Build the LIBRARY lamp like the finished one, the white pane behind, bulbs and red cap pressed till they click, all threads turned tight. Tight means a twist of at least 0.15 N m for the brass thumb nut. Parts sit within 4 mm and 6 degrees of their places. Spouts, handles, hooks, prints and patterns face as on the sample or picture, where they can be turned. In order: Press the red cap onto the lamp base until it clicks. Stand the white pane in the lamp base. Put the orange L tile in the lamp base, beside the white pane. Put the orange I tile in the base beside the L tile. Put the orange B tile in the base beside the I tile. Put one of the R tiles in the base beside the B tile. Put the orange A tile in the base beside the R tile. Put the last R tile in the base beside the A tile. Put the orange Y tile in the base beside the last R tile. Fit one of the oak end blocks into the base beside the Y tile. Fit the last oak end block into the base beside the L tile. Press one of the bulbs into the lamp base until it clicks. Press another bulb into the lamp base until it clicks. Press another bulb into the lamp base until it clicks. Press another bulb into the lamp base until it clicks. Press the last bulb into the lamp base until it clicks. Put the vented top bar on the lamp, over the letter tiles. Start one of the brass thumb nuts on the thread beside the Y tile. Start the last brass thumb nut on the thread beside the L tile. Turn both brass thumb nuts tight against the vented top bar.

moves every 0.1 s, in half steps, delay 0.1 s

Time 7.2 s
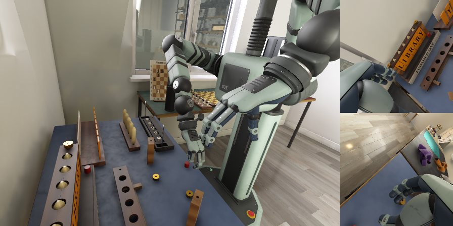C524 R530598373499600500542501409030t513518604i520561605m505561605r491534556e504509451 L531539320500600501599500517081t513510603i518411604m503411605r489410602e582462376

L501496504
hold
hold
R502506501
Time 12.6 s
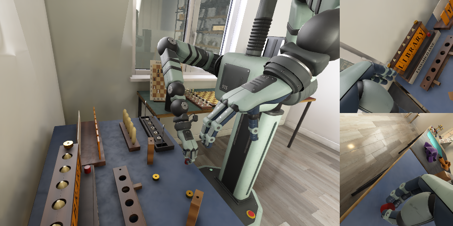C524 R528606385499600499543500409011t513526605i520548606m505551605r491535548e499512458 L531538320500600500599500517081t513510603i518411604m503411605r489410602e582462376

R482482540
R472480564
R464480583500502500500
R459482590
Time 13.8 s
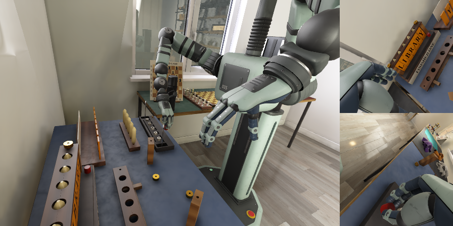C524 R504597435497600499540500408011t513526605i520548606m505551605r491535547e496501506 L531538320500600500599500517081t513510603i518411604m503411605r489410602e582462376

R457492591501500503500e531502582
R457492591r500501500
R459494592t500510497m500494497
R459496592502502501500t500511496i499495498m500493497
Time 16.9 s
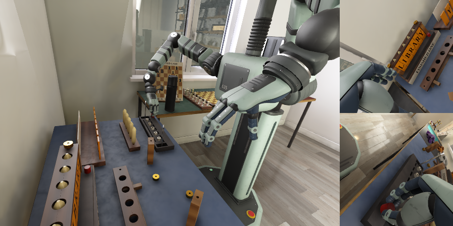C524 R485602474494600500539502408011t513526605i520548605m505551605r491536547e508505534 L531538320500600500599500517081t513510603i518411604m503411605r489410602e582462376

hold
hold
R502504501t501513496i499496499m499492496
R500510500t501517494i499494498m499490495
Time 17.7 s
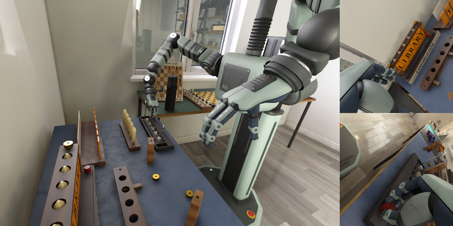C524 R485604473494600499539502408009t513526604i520546604m505549604r491536547e507506534 L531538320500600500599500517081t513510603i518411604m503411605r489410602e582462376

Rt502525490i498491496m499490496
R501518503
hold
hold
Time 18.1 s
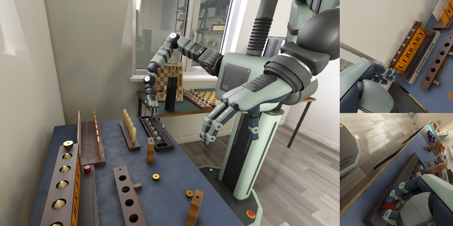C524 R485605473494600499539502408009t513526604i520545604m505548603r491536547e507506533 L531538320500600500599500517081t513510603i518411604m503411605r489410602e581462375

R499508502t502524491i498493497m500491497
R499500502t501522492i498494498m500492498
R499494502t501521493m500493498
R502490501t501519493e504500506
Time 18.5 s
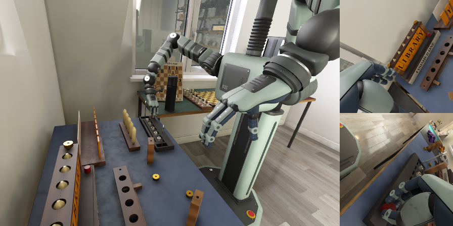C524 R485604473494600500539502408009t514526604i520546604m505549604r491536547e507506533 L531539320500600500599500517081t513510603i518411604m503411605r489410602e581462375

R502492501500500500500t501517494e503502505
R501492498
Rt500516495
hold
Rt500512496i498495498m500494497
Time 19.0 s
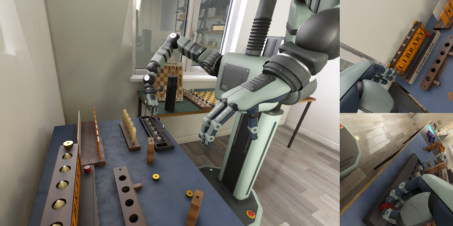C524 R485604474495600500539502408009t514526605i520547605m505550605r491536547e508506534 L531538320500600500599500517081t513510603i518411604m503411605r489410602e582462376

Rt500504499i499498499m500498499
Rt500500499i501500500m500501500
Rt500499500i501500500
Ri500501500m500501500
Rt500499500m500501500
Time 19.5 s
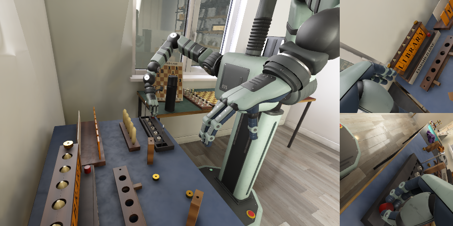C524 R485603473494600500539502408013t514524605i521548605m505551605r491536547e508506534 L531538320500600500599500517081t513510603i518411604m503411605r489410602e582461376

Rt500498500i500503500m500503500
Rt499494499i500508500m500507500r500499503
Rt499494500i500510500m500508500r500498505
Rt499496500i499508500r500498505
Rm501503500r500499505
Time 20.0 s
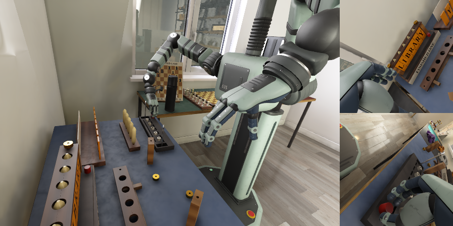C524 R485603473494600500539502408024t513520604i521556605m505557605r492535549e508506534 L531538320500600500599500517081t513510603i518411604m503411605r489410602e582461376

Rr500500504
R502498501
R502486501
R502468501500502500500r500500501
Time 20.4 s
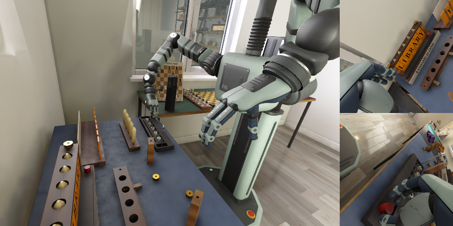C524 R485603473494600500539502408030t513518605i520560605m505560605r492534555e508506534 L531538320500600500599500517081t513510603i518411604m503411605r489410602e582461376

R499446497500510500500
R494428492500518500500
R485414482501526498500
R472410471501532498500
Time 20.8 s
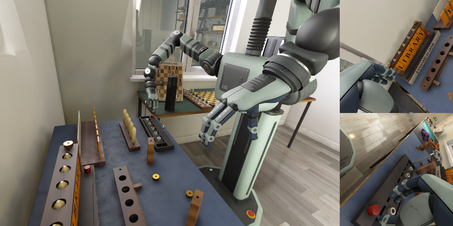C524 R484592473494600500532502405030t513518605i520560605m506560605r492534555e513501538 L531538320500600500599500517081t513510603i518411604m503411605r489410602e582461376

R456418456501538498500
R443434443501542498500
R433454435499544497500
R428470431498546499500e464488444
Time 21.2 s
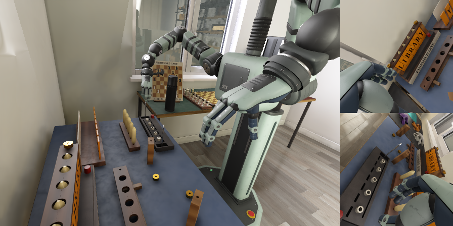C524 R477576466496600502510502400030t513518605i520560605m506560605r491534555e514495535 L531538320500600500599500517081t513510603i518411604m503411605r489410602e582462376

R425482428498548499500e458494435
R426492426498550499500
R426500426498550499500
R426506426498550499500
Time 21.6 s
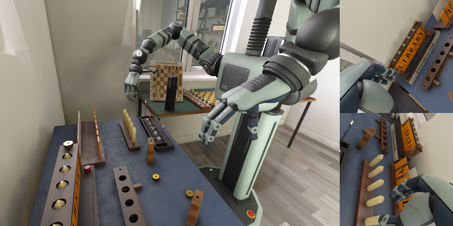C524 R459571448498600502470501404030t513518605i520560605m506560605r491534555e506492521 L531538320500600500599500517081t513510603i518411604m503411605r489410602e582462376

R425510428500550500500
R424512430500548500500
R424514430499546502500
R424514430499546502500
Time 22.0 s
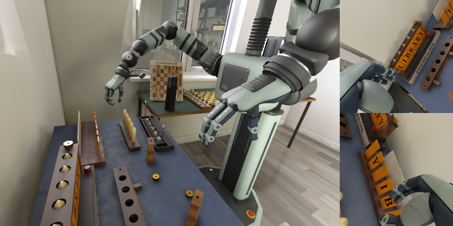C524 R442573432500600502438501421030t513518605i520560605m506560605r491534555e498494501 L531538320500600500599500517081t513510603i518411604m503411605r489410602e582461376

R425514428497542501500
R426516431497538501500
R437518443499532502500
R448518453501524503500
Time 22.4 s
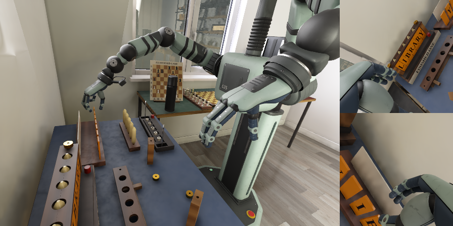C524 R426576416500600500417500444030t513518605i520560605m506560605r491534555e495503476 L531538320500600500599500517081t513510603i518411604m503411605r489410602e582461376

R458518463501518503500
R473522474499512502500e517572430
R487522489e513550462
R496512499499502502500e503532484
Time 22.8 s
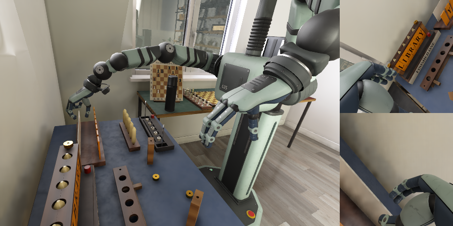C524 R417581407500600500410500457030t513518605i520560605m506560605r491534555e498519458 L531539320500600500599500517081t513510603i518411604m503411605r489410602e582461376

hold
hold
hold
hold
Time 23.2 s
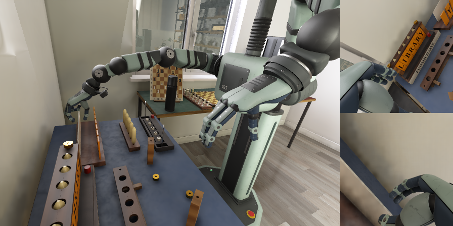C524 R416583406500600500409499458030t513518605i520560605m506560605r491534555e498522456 L531538320500600500599500517081t513510603i518411604m503411605r489410602e582462376

hold
R504496506
R504496508
R504498508
hold
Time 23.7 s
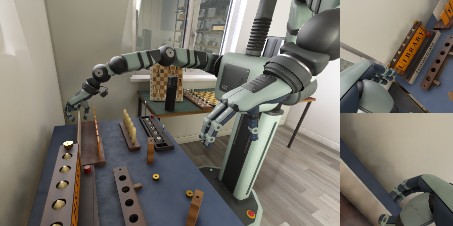C524 R416582407499600500409499458030t513518605i520560605m506560605r491534555e498521457 L531538320500600500599500517081t513510603i518411604m503411605r489410602e582462376

hold
hold
R499510502t500504500i500498500m500497500
R496520501t500506500i500496500m500495500
R497528501i500496500m500495500
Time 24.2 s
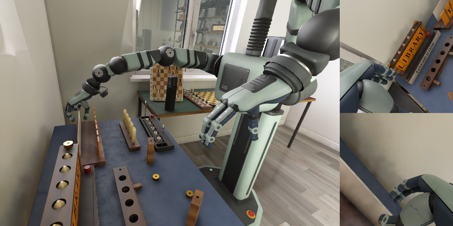C524 R416583407499600500409499458028t513519605i520560605m506560605r491534555e498522456 L531538320500600500599500517081t513510603i518411604m503411605r489410602e582462376

R501528503t500504500i500496500m500496500
R505524504t501510497i500496499m500495498r500500499
R505516504t500501500i500499500m500499500r501500500
R505506504t500504499i500498500m500498500r501500500
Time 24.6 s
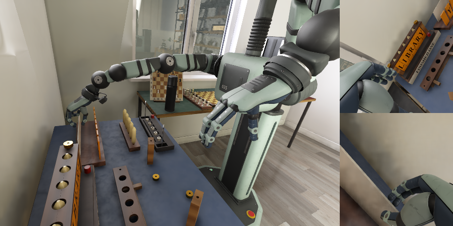C524 R415590407500600500409499458015t513526604i520554605m506553605r492534555e498529454 L531538320500600500599500517081t513510603i518411604m503411605r489410602e582462376

R505502504t501511496i499494498m499494498r500500498
Rt500499500i500501500m499500500r499500500
Rt499494502i500502501m500503501
hold
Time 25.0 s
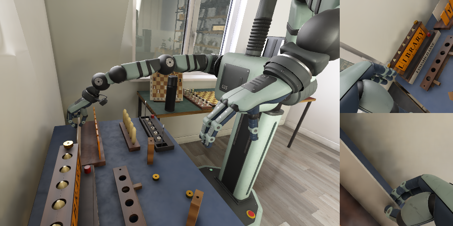C524 R415591407499600500409499458004t514533602i519551604m505549604r492534554e499530454 L531538320500600500599500517081t513510603i518411604m503411605r489410602e582462376

Rt499499502i500499501m501498501r500500501
Rt500505500i500495500m500495500
Rt500507500i500494500m500495500
Rt500507500i500494500m500494500
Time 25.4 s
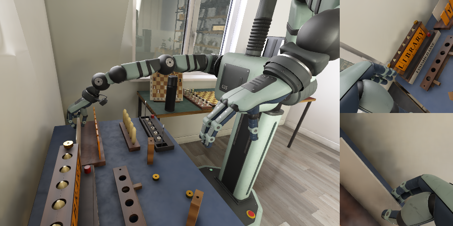C524 R415591407499600500409499458011t512528605i520552606m506551605r491534555e499530454 L531538320500600500599500517081t513510603i518411604m503411605r489410602e582462376

Rt500505500i500494500m500495500
Rt500505500i500494500m500494500
R503492503t501510496i499495498m499496497
R505482504t504527486i497488494m499489493r500500498
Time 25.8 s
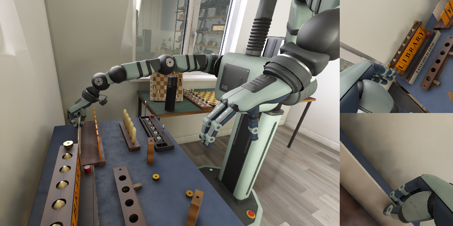C524 R415591407499600500409499458001t512532606i520546606m506546606r491534556e499530454 L531538320500600500599500517081t513510603i518411604m503411605r489410602e582462376

R505474504t507540472i495482489m498482487
R503468503t507541469i495479487m498480486r500500497
R506476502t507540470i495478487m497479486
Rt507539471r500500498
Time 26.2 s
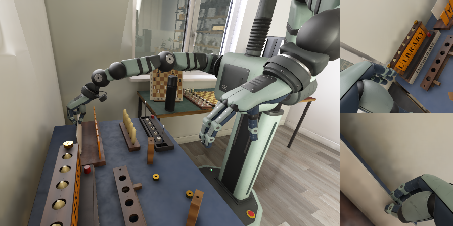C524 R415587407499600500409499458000t513536604i520545605m506545605r491534554e498527455 L531538320500600500599500517081t513510603i518411604m503411605r489410602e582462376

Rr500500498
Rr500500498
hold
R504488506r500501498
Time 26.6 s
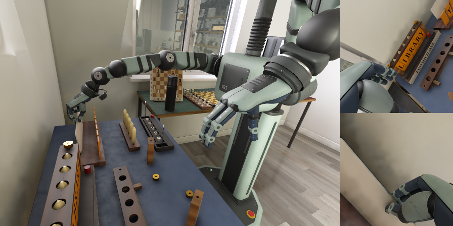C524 R415585406499600500409499458000t513536604i519546605m505545605r491534551e498525455 L531538320500600500599500517081t513510603i518411604m503411605r489410602e582462376

R504472506499500502500
R510448508
R523428512r500501498
R540420520497502501500
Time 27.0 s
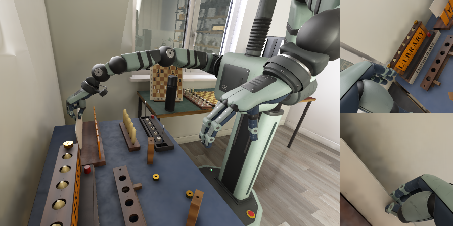C524 R416580407499600500409499458000t513536604i519546605m505545605r491535549e498519457 L531539320500600500599500517081t513510603i518411604m503411605r489410602e582462376

R558426528
R573440535499500502500
R584456539499500502500
R592472541499500502500
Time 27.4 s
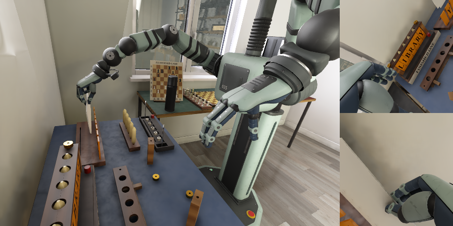C524 R426565412497600499409496459000t513536604i519546605m505545605r491536547e499496471 L531538320500600500599500517081t513510603i518411604m503411605r489410602e582462376

R595486543499500502500
R597494543499500502500e517462567
R597500543497500501500e517472563
R595508545
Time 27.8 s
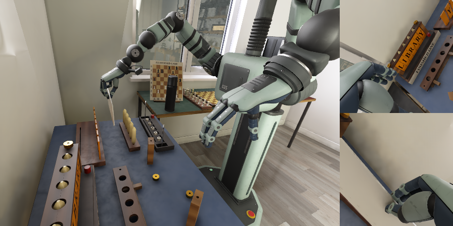C524 R443561420494600498409494459000t513536604i519546605m505545605r491536547e504484486 L531538320500600500599500517081t513510603i518411604m503411605r489410602e582462376

R595514545499500502500
R595518545
R592526541499500502500
R586538540
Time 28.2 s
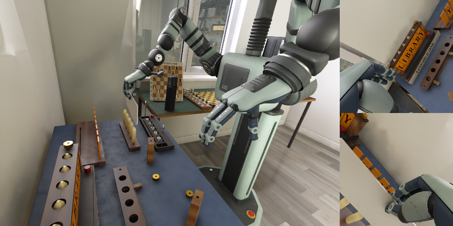C524 R463563429492600496409491459000t513536604i519546605m505545605r491536547e509478497 L531538320500600500599500517081t513510603i518411604m503411605r489410602e582462376

R578552537500500500500
R562562529499500502500
R540566518t506539472m498478485r500501499e468532464
R520560509e465538465
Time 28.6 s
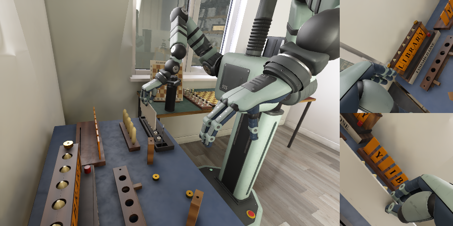C524 R480573438491599496409490459000t513536604i519546605m505545605r491536547e509478495 L531538320500600500599500517081t513510603i518411604m503411605r489410602e582462376

R507544504e477530475
R503526503e486520485
Re494510494
R502500501
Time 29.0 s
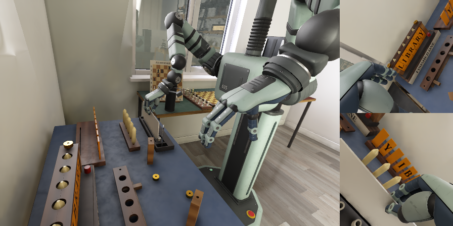C524 R484584439490599496409489459000t512536604i519546605m505545605r491537546e504484490 L531539320500600500599500517081t513510603i518411604m503411605r489410602e582462376

hold
hold
hold
hold
R500498500
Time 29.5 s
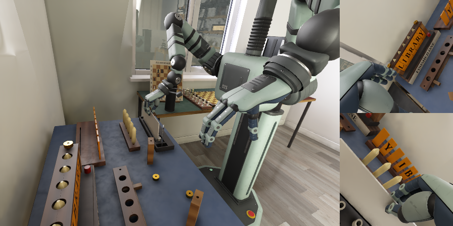C524 R484585439490599496409489459000t512536604i519546605m505545605r491537546e503485489 L531538320500600500599500517081t513510603i518411604m503411605r489410602e582461376

hold
hold
hold
R503506499499502502500
R503512499497502501500
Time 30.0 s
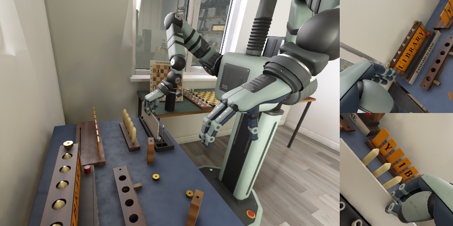C524 R484585439490599496409489459000t512536604i519546605m505545605r491537546e503485489 L531538320500600500599500517081t513510603i518411604m503411605r489410602e582461376

R502516501
R501516503
R502516501
R502516501
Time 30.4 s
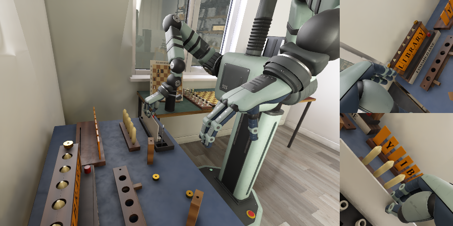C524 R484589439490599495409489460000t512536604i519546605m505545605r491537546e501487487 L531538320500600500599500517081t513510603i518411604m503411605r489410602e582461376

hold
hold
hold
R502500501t504531481i497482491m498483489
Rt501511496i499494498m500494497
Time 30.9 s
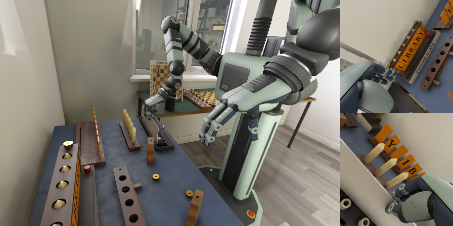C524 R484591439490599495409488460000t512536604i519546605m505545605r491537546e500489486 L531538320500600500599500517081t513510603i518411604m503411605r489410602e582461376

Rt500499500i501500500m499500500
Ri501501500m499500500
Rm499501500
Rt500500499i499501500
Rt500498500i499503500m500503500
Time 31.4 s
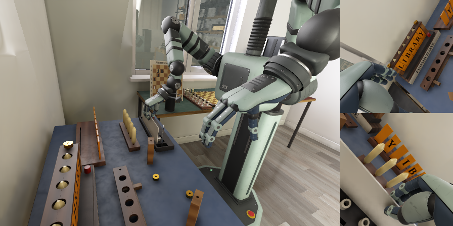C524 R484591439490599495409488460001t512534604i520547606m505547606r491537546e500489486 L531538320500600500599500517081t513510603i518411604m503411605r489410602e582461376

Rt500492500i500507499m501507499r500499502
Rt500491500m501508499r500499504
Ri501504500m500504500r500499504
Rt501497500r500499505
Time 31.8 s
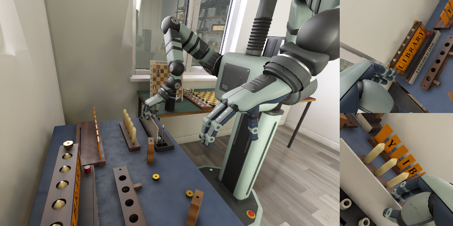C524 R484591439490599495409488460013t512528604i519553605m505553605r491536548e500489486 L531538320500600500599500517081t513510603i518411604m503411605r489410602e582461376

Rr500499504
R502496501r500499504
R502486501
R499472502
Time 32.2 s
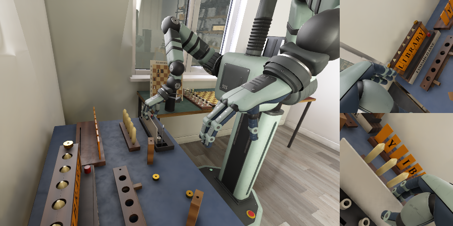C524 R484591439490599495409488460017t513525604i520554605m505554605r491534554e500489486 L531538320500600500599500517081t513510603i518411604m503411605r489410602e582461376

R489454502
R473446504
R443454506501500498500
R415468509503500497500e498514569
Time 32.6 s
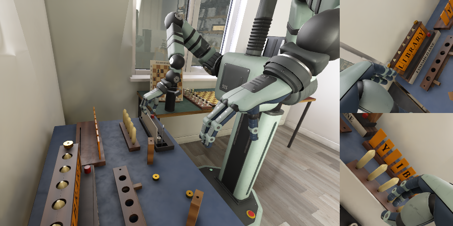C524 R481582439490599495409488460017t513525604i520554605m505554605r491534555e504484492 L531538320500600500599500517081t513510603i518411604m503411605r489410602e582461376

R399482510503498497500e490526556
R398490510501498496500
R399494510501498496500
R399496510501500496500
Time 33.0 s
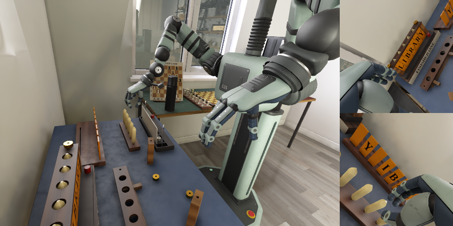C524 R461578441493600497409492459017t513525604i520554605m505554605r491534555e503487504 L531538320500600500599500517081t513510603i518411604m503411605r489410602e582462376

R399498512503500497500
R399500512503498497500
R398502510503498497500
R399504510
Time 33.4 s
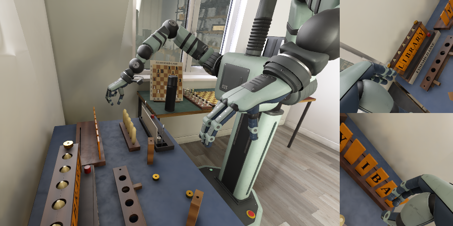C524 R439577443496600499409496458017t513525604i520554605m505554605r491534555e499493502 L531538320500600500599500517081t513510603i518411604m503411605r489410602e582461376

R404508510501500498500
R414512511501500498500
R445518507
R475522504
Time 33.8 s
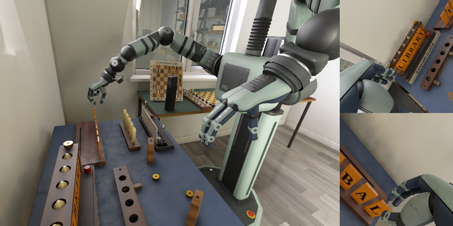C524 R418580445499600500409499458017t513525604i520554605m505554605r491534555e494502493 L531538320500600500599500517081t513510603i518411604m503411605r489410602e582461376

R493514502
hold
hold
hold
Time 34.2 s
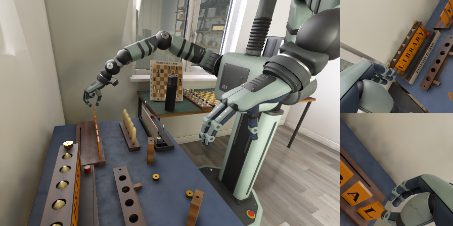C524 R415583445499600500409499458017t513525604i520554605m505554605r491534555e493506491 L531538320500600500599500517081t513510603i518411604m503411605r489410602e582461376

R502508501
R502520501
R502524501
R504524501
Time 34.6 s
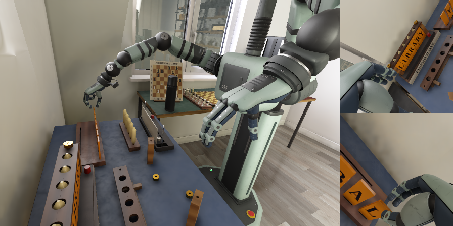C524 R415586445499600500409499458017t513525604i520554605m505554605r491534555e492507491 L531538320500600500599500517081t513510603i518411604m503411605r489410602e582461376

R504520501
R502516501
R502508501
hold
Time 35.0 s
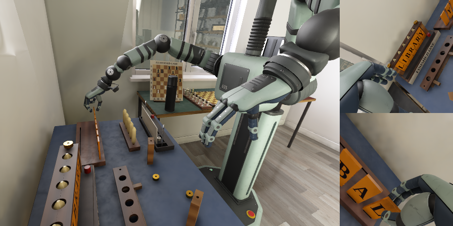C524 R415590445499600500409499458017t513525604i520554605m505554605r491534555e491510490 L531538320500600500599500517081t513510603i518411604m503411605r489410602e582461376

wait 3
Rt500502500i500497500m500497500
Rt500504500i500495500m500495500
Ri500495500m500495500
Rt500503500i500495500m500495500
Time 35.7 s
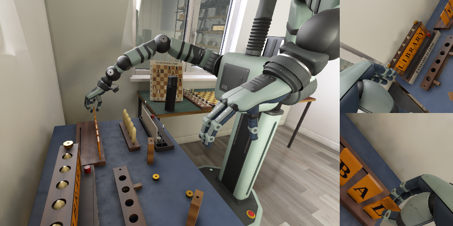C524 R415590445499600500409499458011t513527604i520551605m505551605r491534555e491510490 L531538320500600500599500517081t513510603i518411604m503411605r489410602e582461376

Rt500503500i500495500m500495500
Rt500503500i500495500m500495500
Rt500503501i500494500m500495500
Rt499500500i500498500m500499500
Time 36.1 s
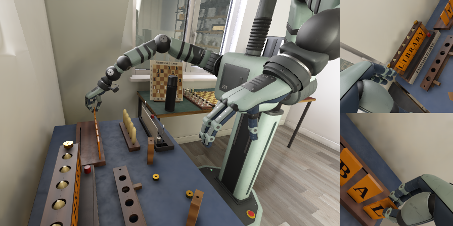C524 R415590445499600500409499458004t513530604i520546606m505546606r491534555e491510490 L531538320500600500599500517081t513510603i518411604m503411605r489410602e582461376

Rt500506498i499497498m500498498
Rt501513495i498495497m500495497r500500497
Rt502517493i499496497m500494496
Ri499496497
